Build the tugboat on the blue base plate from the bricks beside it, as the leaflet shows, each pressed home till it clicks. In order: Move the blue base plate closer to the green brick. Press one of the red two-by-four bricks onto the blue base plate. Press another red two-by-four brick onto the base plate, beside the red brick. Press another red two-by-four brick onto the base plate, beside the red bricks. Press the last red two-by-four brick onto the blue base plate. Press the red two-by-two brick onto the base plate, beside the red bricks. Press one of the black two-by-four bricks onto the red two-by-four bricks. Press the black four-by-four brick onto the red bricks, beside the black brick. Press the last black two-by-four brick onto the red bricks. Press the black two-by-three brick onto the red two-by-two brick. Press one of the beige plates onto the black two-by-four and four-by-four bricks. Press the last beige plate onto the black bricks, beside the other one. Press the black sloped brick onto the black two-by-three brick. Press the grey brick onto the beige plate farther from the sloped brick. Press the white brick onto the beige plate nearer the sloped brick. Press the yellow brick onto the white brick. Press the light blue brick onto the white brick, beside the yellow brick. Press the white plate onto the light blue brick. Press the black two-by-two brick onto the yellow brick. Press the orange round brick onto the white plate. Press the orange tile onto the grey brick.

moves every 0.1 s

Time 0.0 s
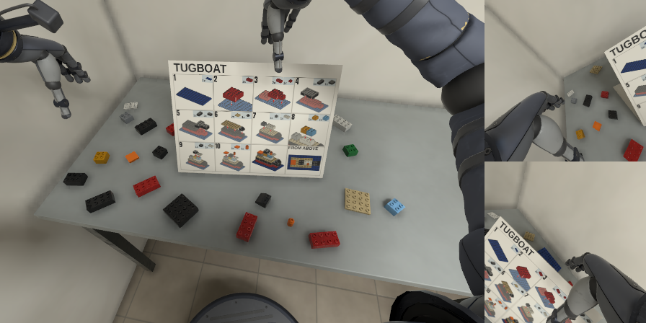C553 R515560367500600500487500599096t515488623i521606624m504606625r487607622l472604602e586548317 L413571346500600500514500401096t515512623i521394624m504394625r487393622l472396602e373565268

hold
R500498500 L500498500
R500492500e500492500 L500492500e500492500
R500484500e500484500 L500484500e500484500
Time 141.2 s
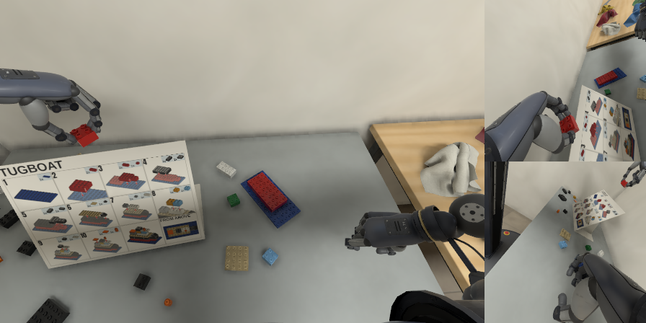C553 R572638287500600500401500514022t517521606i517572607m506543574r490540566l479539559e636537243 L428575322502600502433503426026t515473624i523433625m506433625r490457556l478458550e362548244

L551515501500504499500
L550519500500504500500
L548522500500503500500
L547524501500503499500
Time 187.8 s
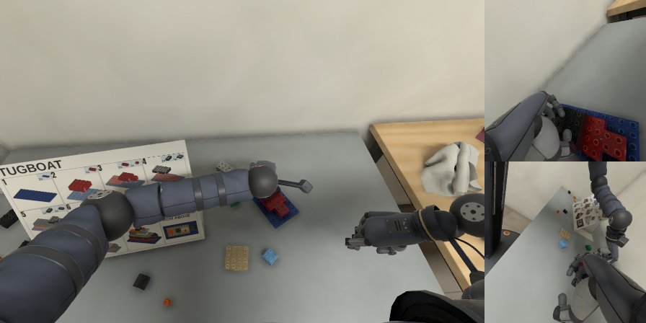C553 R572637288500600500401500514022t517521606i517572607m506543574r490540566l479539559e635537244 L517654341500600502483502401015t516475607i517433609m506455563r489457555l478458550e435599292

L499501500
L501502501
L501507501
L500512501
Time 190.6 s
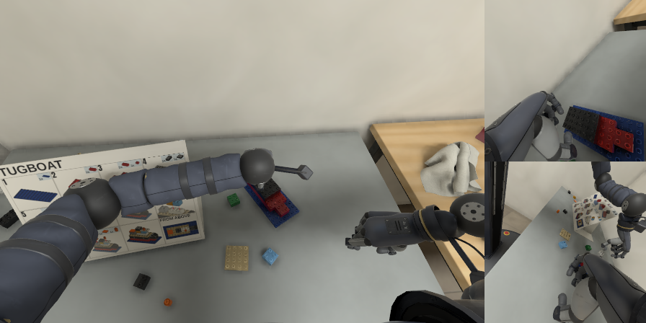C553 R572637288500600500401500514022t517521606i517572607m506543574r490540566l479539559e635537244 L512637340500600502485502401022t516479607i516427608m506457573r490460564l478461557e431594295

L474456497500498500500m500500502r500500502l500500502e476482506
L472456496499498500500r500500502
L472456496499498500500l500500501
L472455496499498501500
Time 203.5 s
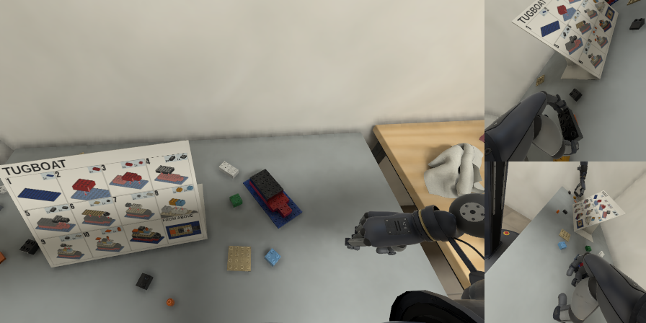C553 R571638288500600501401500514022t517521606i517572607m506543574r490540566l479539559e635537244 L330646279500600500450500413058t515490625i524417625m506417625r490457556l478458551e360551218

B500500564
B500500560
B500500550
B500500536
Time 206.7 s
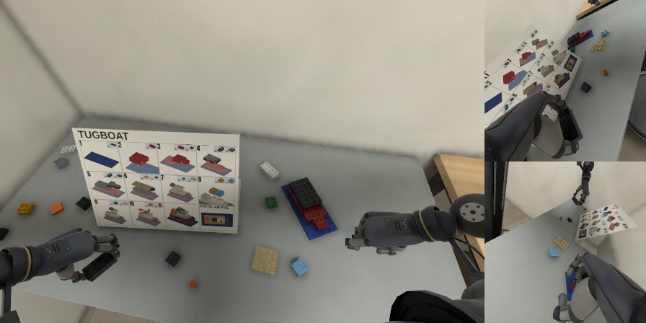C553 R572638288500600500401500514022t517521606i517572607m506543574r490540566l479539559e636537244 L419640280502600500430501429058t515490625i524417625m506417625r490457556l478458551e361541218

L550497505501505500500
L551497507500505500500
L551497508500505500500
L551497509500505500500
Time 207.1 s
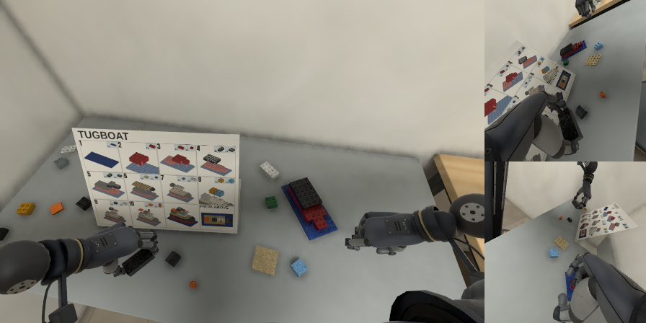C553 R572638287500600500401500514022t517521606i517572607m506543574r490540566l479539559e636537244 L441638283501600500424501434058t515490625i524417625m506417625r490457556l478458551e361566222

L551497510500505500500
L551498511501505499500
L551499513500505499500
L551499515500505500500
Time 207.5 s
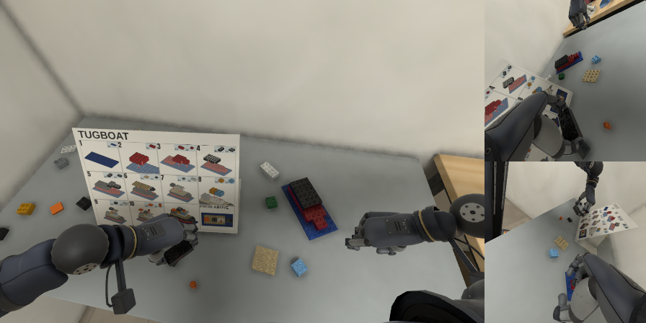C553 R572638288500600500401500514022t517521606i517572607m506543574r490540566l479539559e636537244 L464638288502600500420502440058t515490625i524417625m506417625r490457556l478458551e374595235

L551499516500505500500
L550499516500505500500
L549499517501505499500
L549499518501505499500
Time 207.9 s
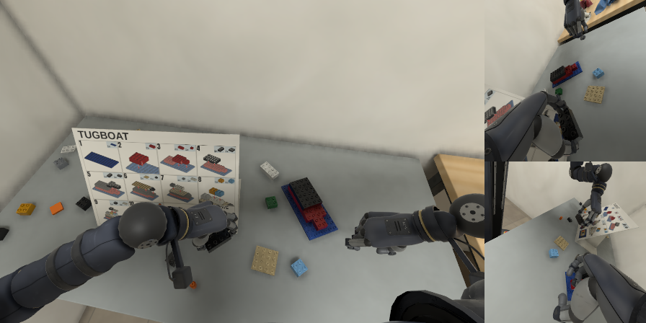C553 R572638287500600500401500514022t517521606i517572607m506543574r490540566l479539559e635537244 L486637296502600500415502447058t515490625i524417625m506417625r490457556l478458551e394611253

L549500518500505500500
L549500518500505500500
L549499518500505499500
L548499518501505499500
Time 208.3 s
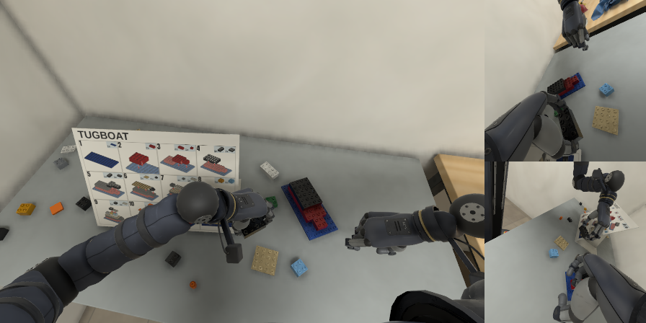C553 R572638287500600500401500514022t517521606i517572607m506543574r490540566l479539559e635537244 L508637304502600500411502454058t515490625i524417625m506417625r490457556l478458551e415616267

L548499518501504499500
L549500517500504499500
L549501518500504499500
L548502518501504499500e541487522
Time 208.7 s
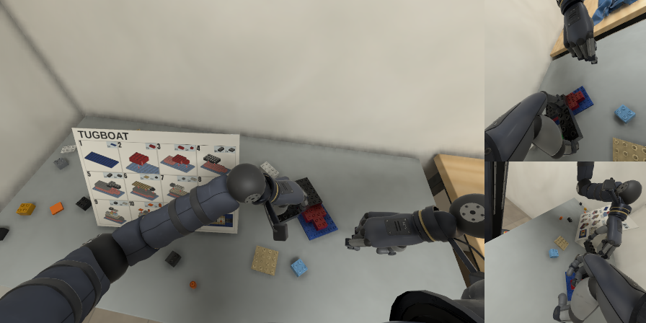C553 R572638287500600500401500514022t517521606i517572607m506543574r490540566l479539559e635537244 L530638312502600499408502460058t515490625i524417625m506417625r490457556l478458551e435614278

L546504517501503499500e533478528
L543508516501503499500e528471530
L536514514500503499500e524472524
L528519512500502499500e520478516
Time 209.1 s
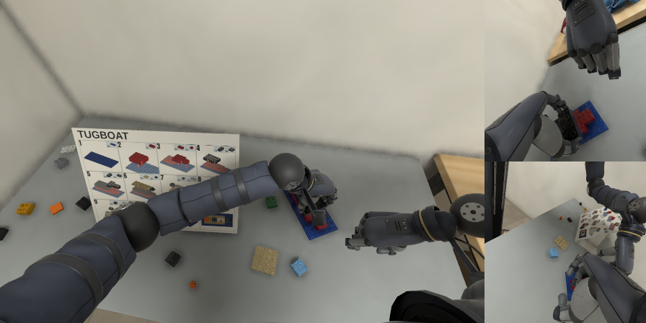C553 R572638287500600500401500514022t517521606i517572607m506543574r490540566l479539559e635537243 L549641318502600500406502465058t515490625i524417625m506417625r490457556l478458551e449603290

L517521508e512485510
L507522504500501498500e504491506
L501519502e500497502
L499515500
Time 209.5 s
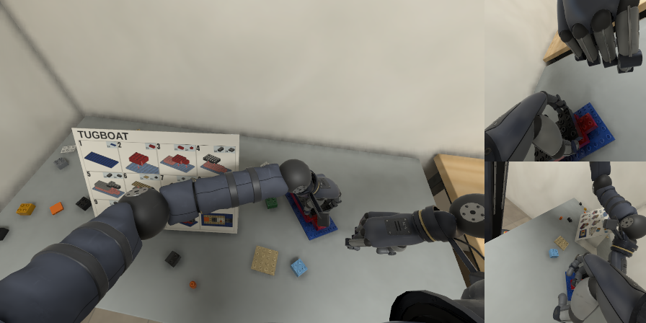C553 R572638287500600500401500514022t517521606i517572607m506543574r490540566l479539559e635537244 L554651321503600500406503467058t515490625i524417625m506417625r490457556l478458551e453598293

L499509499
hold
hold
hold
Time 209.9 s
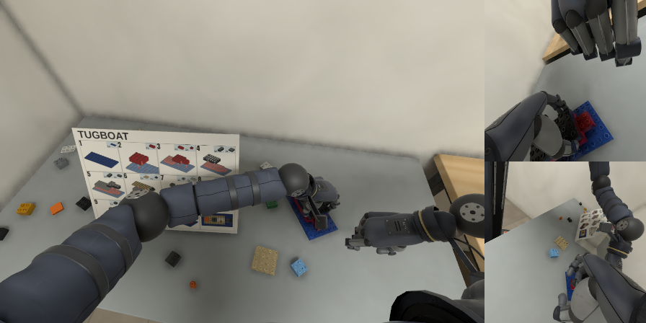C553 R572638287500600500401500514022t517521606i517572607m506543574r490540566l479539559e635537244 L554653321504600500406503466058t515490625i524417625m506417625r490457556l478458551e453599292

L500501501500500501500
L499502501500501502500
L499503500
L500503500
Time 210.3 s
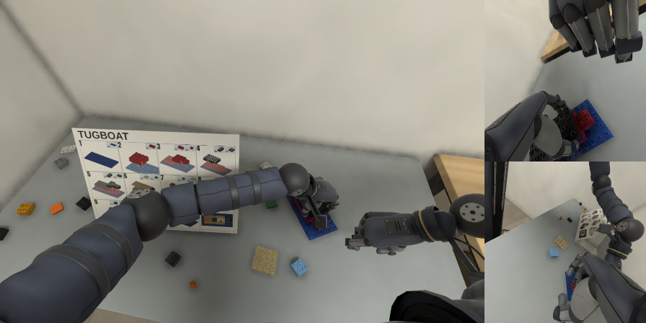C553 R572638287500600500401500514022t517521606i517572607m506543574r490540566l479539559e635537244 L554654321502600500405502467058t515490625i524417625m506417625r490457556l478458551e453599292

L500502501
L499501503
L499501502
hold
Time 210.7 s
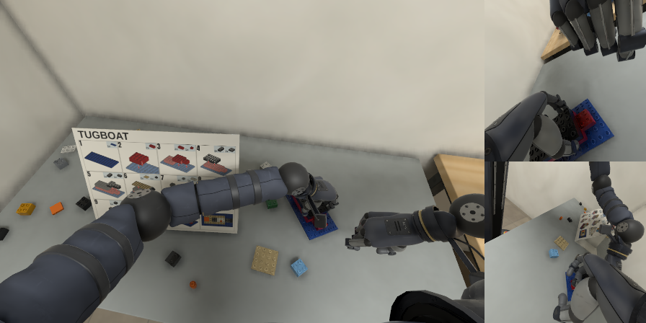C553 R572638287500600500401500514022t517521606i517572607m506543574r490540566l479539559e635537244 L554654322502600500405502467058t515490625i524417625m506417625r490457556l478458551e453599292

L501501500
L502501500
L501501500t501468493i499515498m500515497
L499501499
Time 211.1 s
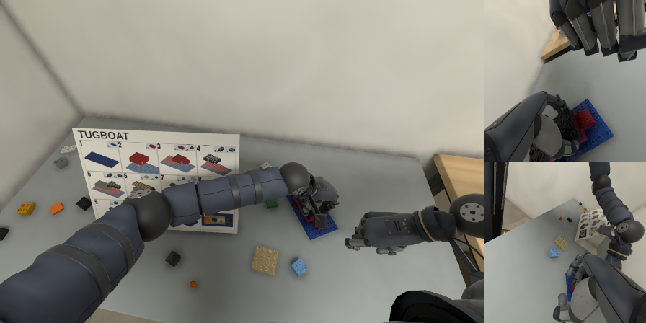C553 R572638288500600500401500514022t517521606i517572607m506543574r490540566l479539559e635537244 L554654322502600500406502467058t515490624i524417625m506417625r490457556l478458551e454599292

L497501499
L497501499
L498501500
L500502501
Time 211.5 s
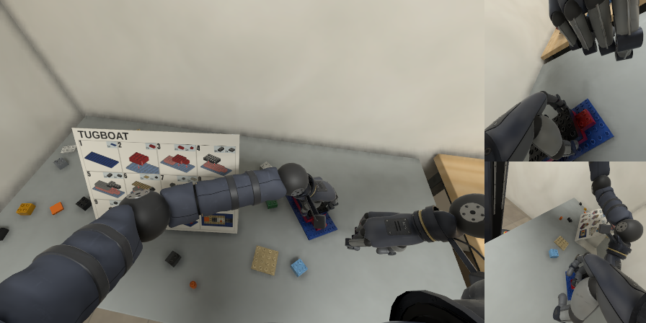C553 R572638288500600500401500514022t517521606i517572607m506543574r490540566l479539559e636537244 L553654321502600500406502467058t514489624i524417625m507417625r490457556l478458551e453599292

L501505501
L501508501
L500510501
L500513501t503467494i499514499m499514498
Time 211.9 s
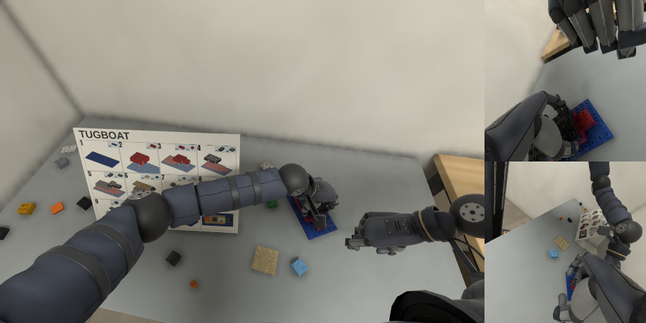C553 R572638288501600501401500514022t517521606i517572607m506543574r490540566l479539559e636537244 L554655322503600500406502467058t514491624i524418625m507418625r490457556l478458551e454599292

L500516501
L500515501
hold
L499511501
hold
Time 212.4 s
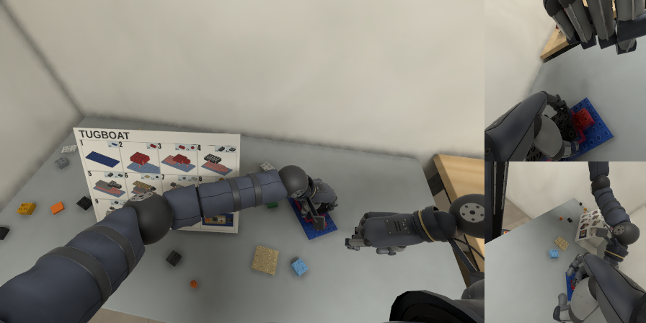C553 R572638288501600501401500514022t517521606i517572607m506543574r490540566l479539559e636537244 L554657322502600500405502467058t514491624i524418625m506418625r490457556l478458551e455600292

hold
L499502501t501483499i499507500m500507499
L500493501t500501500i500501500m500501500
L500492501t500502500i500499500m500499500
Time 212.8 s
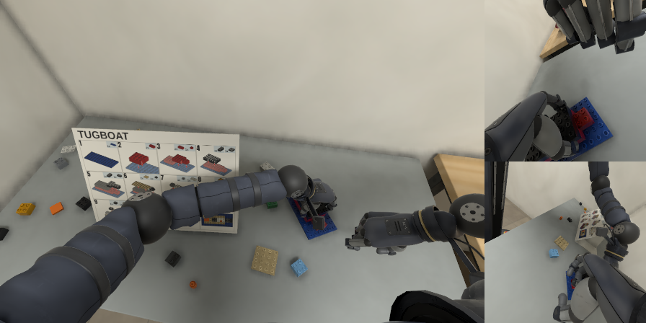C553 R572638287500600500401500514022t517521606i517572607m506543574r490540566l479539559e635537243 L553656322502600500406501467059t514491624i524417625m506417625r490457556l478458551e454600291

Lt500503500i500498500m500498500
Lt500503500i500496500m500496500
L500498499t500507500i500493500m500492500r500501502l500501501
L501495500i500493500r500503503l501503503
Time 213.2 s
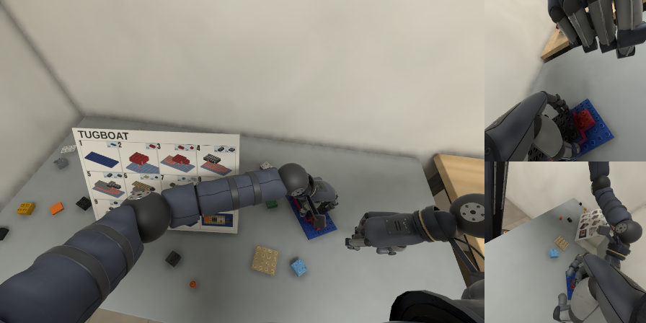C553 R572638288500600500401500514022t517521606i517572607m506543574r490540566l479539559e636537244 L553655322502600500406502467068t514496624i524413625m506413625r490457556l478458551e454599292

L500491500t501503500r500502506l501502505
L498486499t501500500r500501504
L496484498r500500503l500500502
L495484498t500499500r500500502l500500503
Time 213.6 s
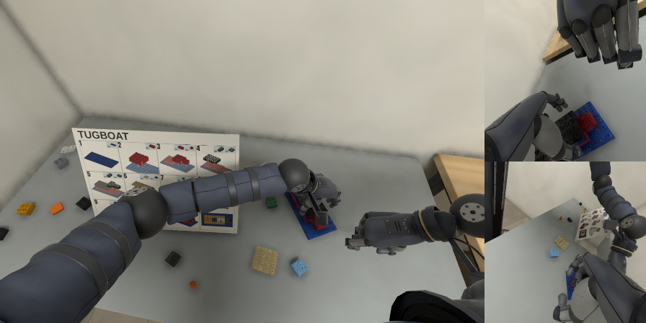C553 R572638287500600500401500514022t517521606i517572607m506543574r490540566l479539559e635537244 L553649321502600500406502467076t515499624i524408625m506408625r490459561l479461556e452598293

L495487498r500500502
L497492499r500500502l500500503
Lr500500502
Lr500500502
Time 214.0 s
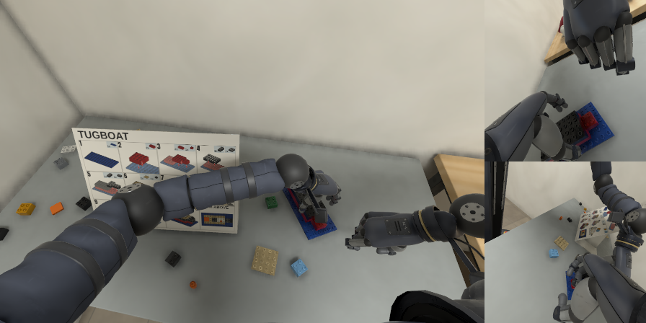C553 R572638287500600500401500514022t517521606i517572607m506543574r490540566l479539559e635537244 L551646321502600500406502467075t515499624i524408625m506408625r490460564l478461559e450597294

Lr500500502l501500501
L498500499t500495500i500504500m500504500
L489500495t500487500i500512500m500512500
L478500491t500487500m500512500e475502501
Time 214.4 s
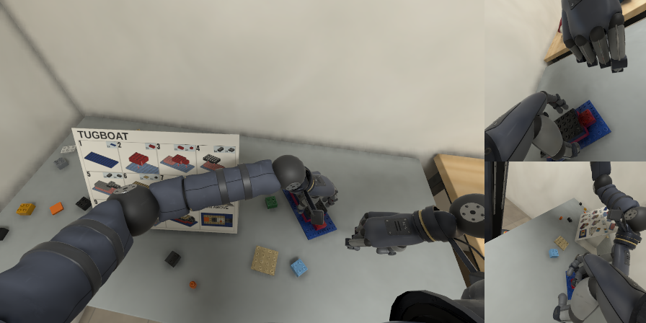C553 R572638287500600500401500514022t517521606i517572607m506543574r490540566l479539559e635537244 L548646319502600500406502467060t515491624i524416626m506415625r490460566l479461560e448597294

L467499487t500495500i499501500m500502500
L460498484t501487499i499505500m500505499r500500498l500500498
L455499481t500499500i500501500m500501500r500500501l499500500
L452499480t501490499i500508499m500508499r500500499l500500499
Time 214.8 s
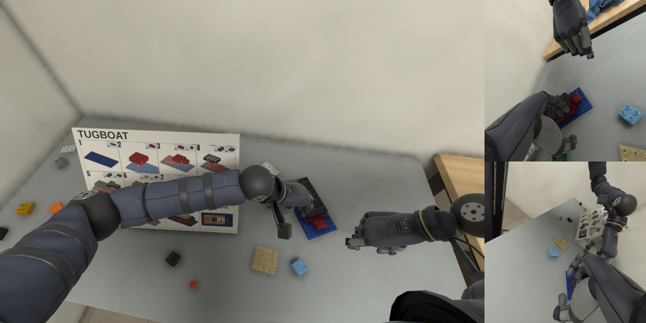C553 R572637287500600500401500514022t517521606i517572607m506543574r490540566l479539559e635537243 L530645312502600500406502467047t515482624i524420626m506421625r490460565l478461559e430599292

L450498480t500504501i500501500m500501501r500500501l500500501
L450499480
L450499480m500498500e451493480
L450499480e451489478
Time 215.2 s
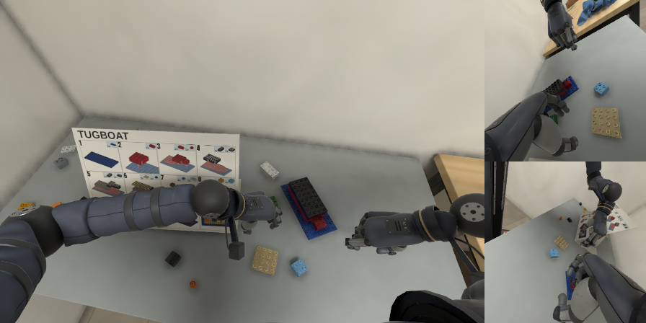C553 R572638287500600500401500514022t517521606i517572607m506543574r490540566l479539559e636537244 L508644303502600500406502467048t515485625i523421626m506422625r490460566l478461559e408598284

L451499480
L451499479
L450498479
L450499480
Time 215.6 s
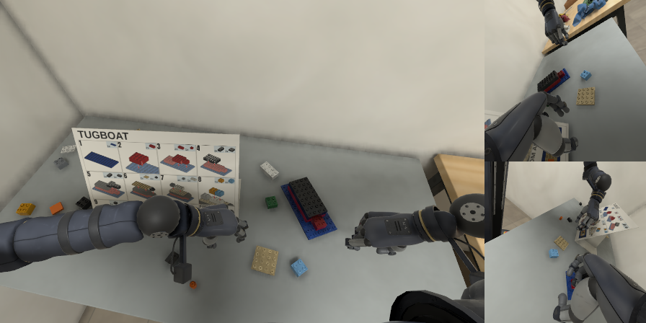C553 R572638287500600500401500514022t517521606i517572607m506543574r490540566l479539559e635537244 L486643294502600500406502467049t515485625i523421626m506421625r490460566l478461559e387592270

L451499480
L451499480
L451499481
L450499483
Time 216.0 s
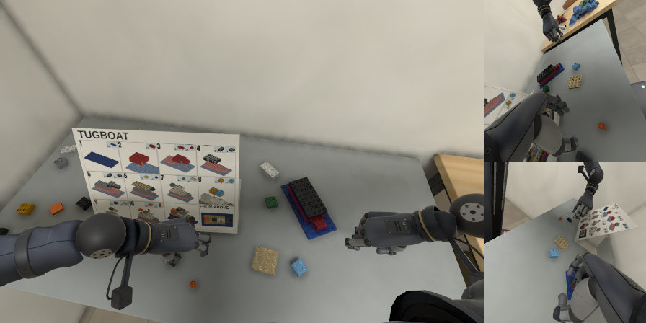C553 R572638287500600500401500514022t517521606i517572607m506543574r490540566l479539559e636537244 L464643285502600500406502467049t515485625i523421626m506421625r490460566l478461559e370580251

L449499485
L448499488
L448499491499496500500
L447499494500492500500
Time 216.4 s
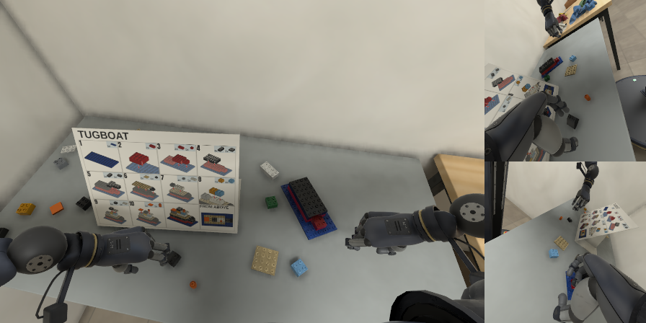C553 R572638287500600500401500514022t517521606i517572607m506543574r490540566l479539559e636537244 L441642280503600500407502463049t515485625i523421626m506421625r490460566l478461559e361563231

L447500497500490500500
L447500500500489500500
L447500503500488500500
L447500505500487500500
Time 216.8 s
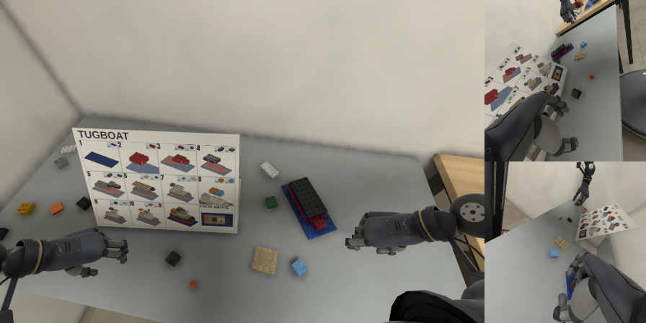C553 R572638288500600500401500514022t517521606i517572607m506543574r490540566l479539559e636537244 L417642281503600501415503447049t515485625i523421626m506421625r490460566l478461559e361550216

L447500508500486501500
L448500511500485501500
L448500513500485500500e502498491
L449500514500485500500e501501493
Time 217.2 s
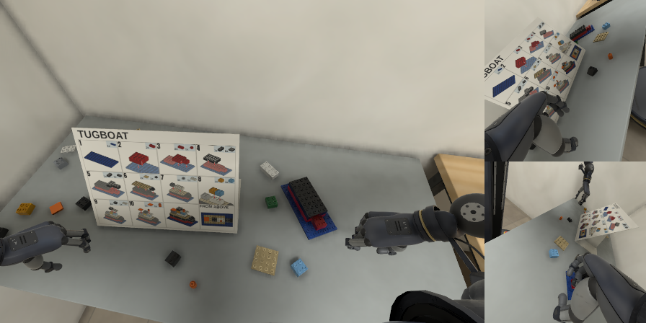C553 R572637287500600500401500514022t517521606i517572607m506543574r490540566l479539559e635537244 L394642286502600501429502429049t515485625i523421626m506421625r490460566l478461559e362546209

L449499514500485500500
L449500513500485500500
L449501513500485500500
L449500514500484501500
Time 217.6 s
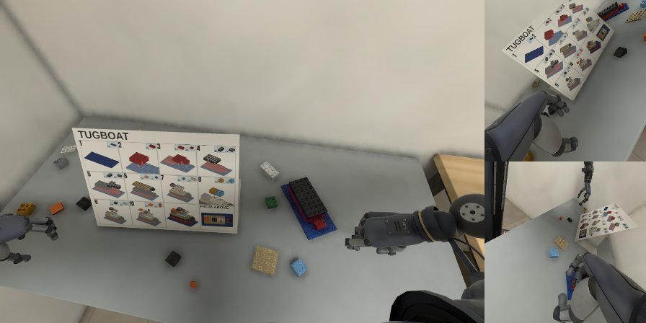C553 R572638287500600500401500514022t517521606i517572607m506543574r490540566l479539559e636537244 L371642292502600502448503415049t515485625i523421626m506421625r490460566l478461559e362547209

L449500514500484501500
L449500514501485501500
L449500515501486501500
L449501514500486501500
